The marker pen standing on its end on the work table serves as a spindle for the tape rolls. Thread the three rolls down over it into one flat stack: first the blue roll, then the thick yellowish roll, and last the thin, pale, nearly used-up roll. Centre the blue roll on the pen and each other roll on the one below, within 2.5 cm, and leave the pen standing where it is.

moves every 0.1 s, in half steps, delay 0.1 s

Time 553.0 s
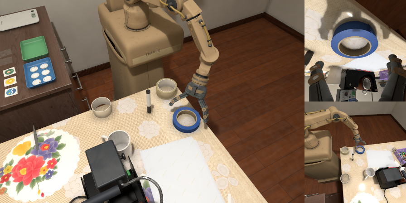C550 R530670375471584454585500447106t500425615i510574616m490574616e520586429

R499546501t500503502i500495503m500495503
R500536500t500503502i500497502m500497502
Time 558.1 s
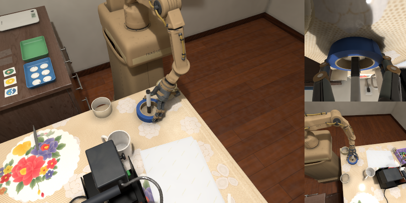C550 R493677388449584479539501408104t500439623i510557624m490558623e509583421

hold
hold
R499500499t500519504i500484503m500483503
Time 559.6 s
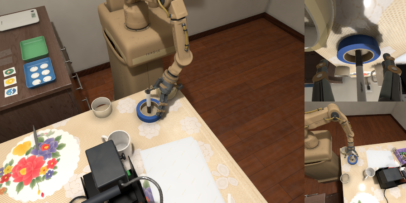C550 R500667397450584478540499408106t500432620i510567621m490567621e513572427

R548468574
R546474573
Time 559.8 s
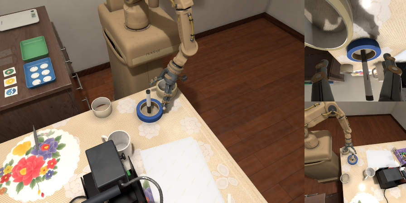C550 R504664403450584477540499408106t500432620i510567621m490567621e517568433

R538486562
R526502545
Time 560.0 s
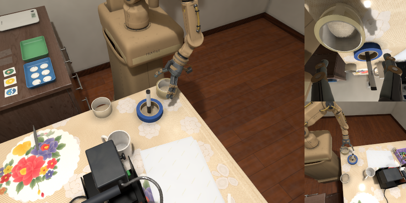C550 R509662411450584477540499408106t500432619i510567621m490567621e521566438

R515506525
R506504508
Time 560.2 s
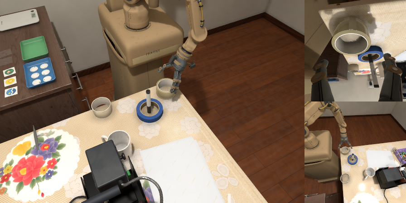C550 R512662415450584478539499408106t500432619i510567621m490567621e522566440

hold
hold
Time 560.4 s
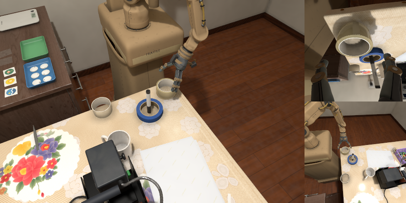C550 R512663416450584478539499408106t500432619i510567621m490567621e522566440

R499502499t500502501i500498501
R499516499t500506503i500493502m500495503
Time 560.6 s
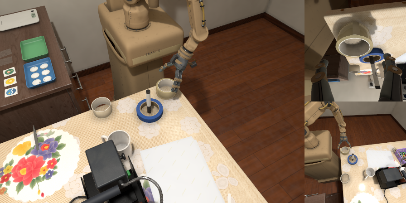C550 R512663416450584478539500408106t500432619i510567621m490567621e522566440

R497530497503500500500
R497538497m500495502
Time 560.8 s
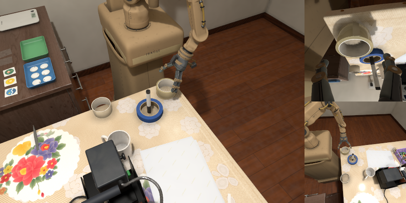C550 R512665416450584479539500408106t500435621i510563622m490566622e523569439

R499538499m500496501
R500532500t500501500
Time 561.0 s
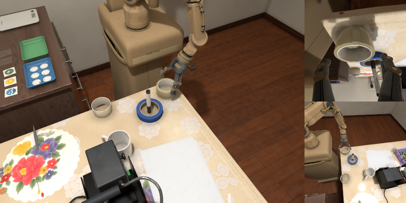C550 R512670416449584479539501408106t500438622i510560623m490562623e524573438

R500524500t500505502i500494502m500494502
R499512499t500501500i500500501m500499500
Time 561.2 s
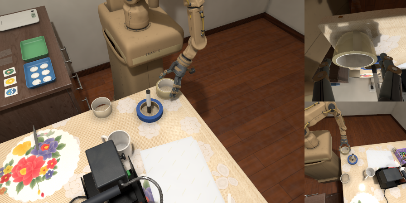C550 R512673416449584479539501408106t500438622i510560623m490560623e525576438

Ri500501500
Rm500502499
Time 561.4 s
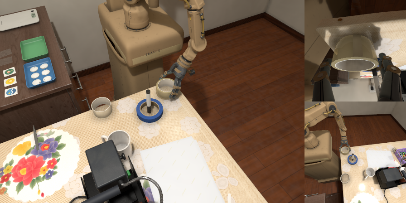C550 R512674416450584479539501408104t500440623i510559624m490558624e525576438

hold
Rt500502500i500498500m500498500
R499500499500502500500t500508500i500492500m500492500
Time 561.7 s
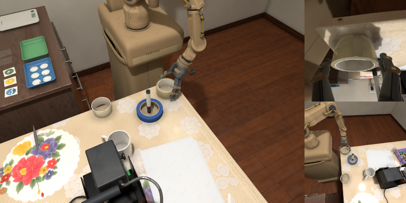C550 R512674416450584479539501408104t500441623i510559624m490558624e525576438

Rt500512500i500489500m500489500
Rt500510499i500489499m500490499
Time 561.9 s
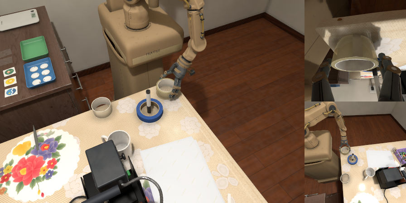C550 R512674416450584480538501408092t500446623i510553624m490553624e525576438

Rt500505501i500496501m500496501
Rt500519503i500486503m500487503
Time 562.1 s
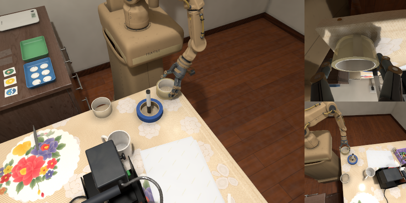C550 R512674416450584480538501408088t500448622i510551623m490550624e525576438

Rt500534500i500475502m500476502
Rt500537498i500472501m500473501
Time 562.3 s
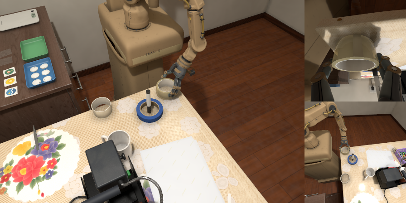C550 R512674416450584480538501408085t500450624i510550624m490549625e525576438

R499500499t500539495i500469499m500470498
R499498499499500499500
R499494499
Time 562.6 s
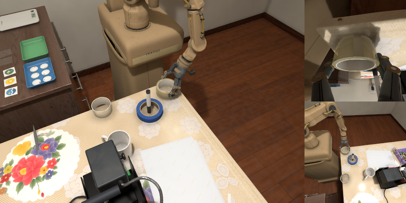C550 R512673416450584479538500408084t500451624i510550624m490549624e525576438

R499482499i500468499
R499468499
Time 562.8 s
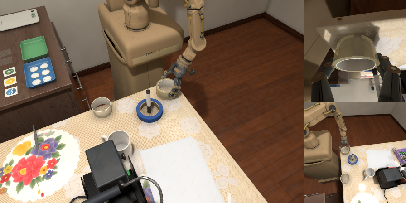C550 R512672416450584479538500408084t500451623i510550624m490549624e525574438

R500444500
R499424499
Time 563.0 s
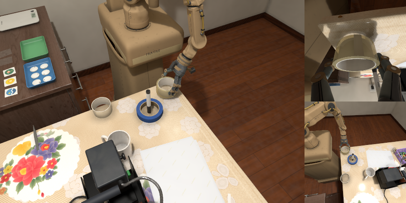C550 R512668416450584479538500408084t500451623i510550624m490549624e523569439

R494412494
R490404487
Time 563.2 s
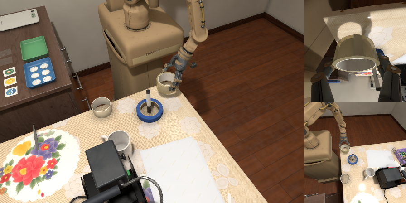C550 R512656415451584479539499408084t500451623i510550624m490549624e519561441

R481408473
R470418457
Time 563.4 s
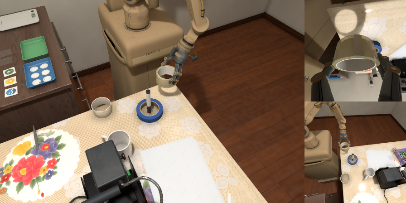C550 R511648414451585479539499408084t500451623i510550624m490549624e514553443

R457438438500498503500
R449456426
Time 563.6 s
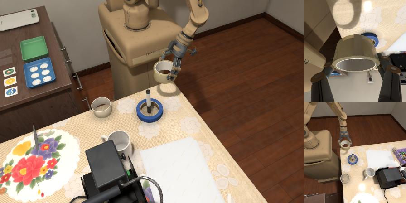C550 R506638406451585479539500408084t500451623i510550624m490549624e508550442

R448474422
R449486423
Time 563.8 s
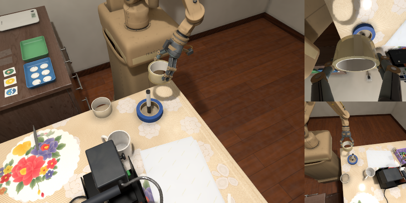C550 R501635400451585479539500408084t500451623i510550624m490549624e504549439

R457492436
R470496454
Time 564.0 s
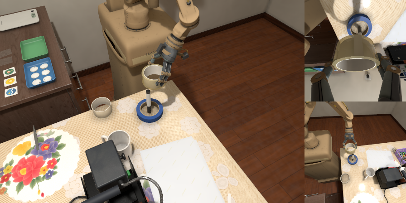C550 R496634392451585479539500408084t500451623i510550624m490549624e501550436

R484498476
hold
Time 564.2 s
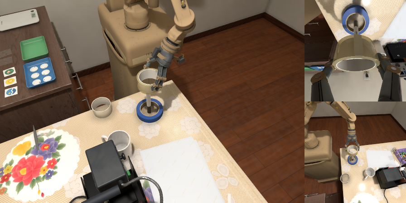C550 R493634388450584479539500408084t500451623i510550624m490549624e501551434

R497500497
hold
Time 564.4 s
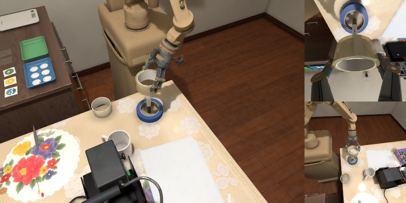C550 R493634388450584479539500408084t500451623i510550624m490549624e501551434

hold
hold
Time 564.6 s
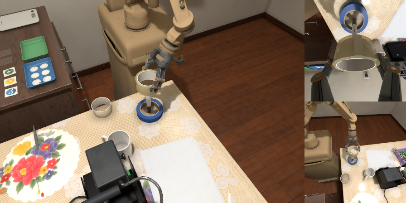C550 R493634388450584479539500408084t500451623i510550624m490549624e501551434

R497522500
R499548501
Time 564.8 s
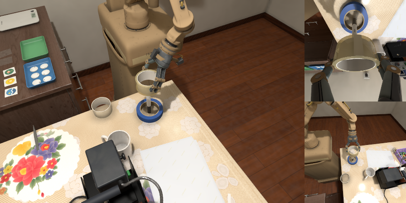C550 R493636388450584479539500408084t500451623i510550624m490549624e501552433

R499568501
R499582499
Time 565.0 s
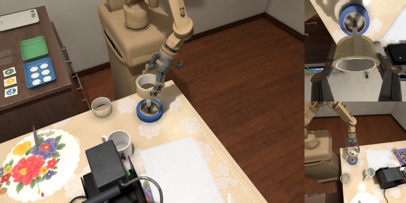C550 R493643388450584479539500408084t500451623i510550624m490549624e503556431

R499588499
R500584500
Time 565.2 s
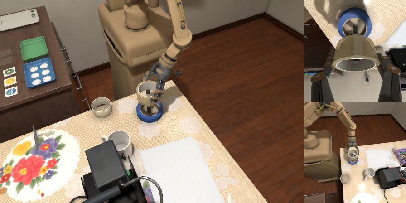C550 R493654388449584479539500408084t500451623i510550624m490549624e505563427

R500570500
R499552499
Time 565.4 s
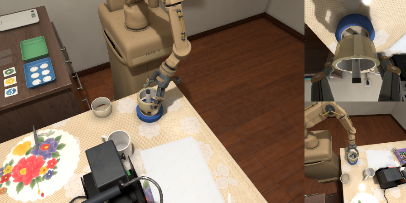C550 R493663388449584479539500408084t500451623i510550624m490549624e507569424

R499534499
R497522500
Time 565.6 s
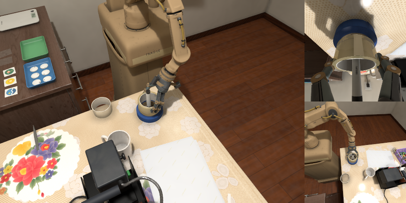C550 R493666388450584479539500408084t500451623i510550624m490549624e508573423

R499512499
hold
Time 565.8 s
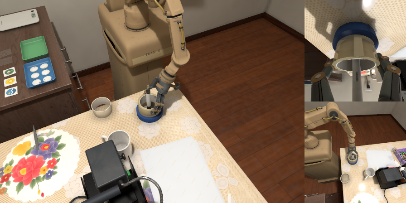C550 R493667388450584479539500408084t500451623i510550624m490549624e508574423

hold
Rt500528499i500476500m500477500
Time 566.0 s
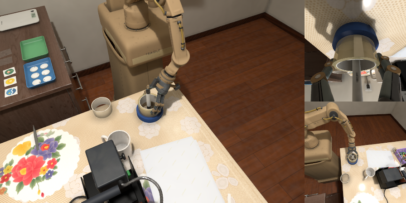C550 R493667388450584479539500408086t500450623i510551624m490550624e508574423

R499500499t500510501i500492501m500492501
Rt500499500i500501500m500501500
Rt500499500i500501500m500501500
Rt500499500i500502500m500502500
